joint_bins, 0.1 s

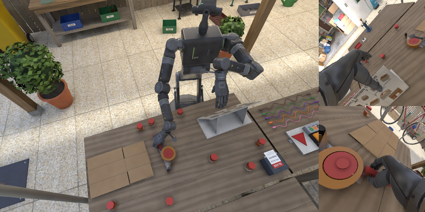R joints 51 20 -38 42 5 -71 85, 634 -379 28, 8 4 -100, 39 -92 0, 16, tips 16 39 122, 24 70 124, 4 70 124, -9 32 71, -19 32 77. L joints 91 11 -61 91 52 -108 65, 504 -9 421, 0 0 -100, -100 0 0, 96, tips 15 12 123, 21 -106 124, 4 -106 125, -13 -107 122, -28 -104 102. Torso joints 376. Base. Camera 1069 -350 1281, -54 -1 -84, 7 100 -5

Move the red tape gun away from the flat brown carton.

128 130 127 133 130 124 128 4 128 128 128 128 128 128 128 128 128 128 128 128 128 128 128 128 128 128 128 128 128 128 255 128 128 128 128 128 128 128 128 128 128 128 128 128 128 128 128 128 128 128
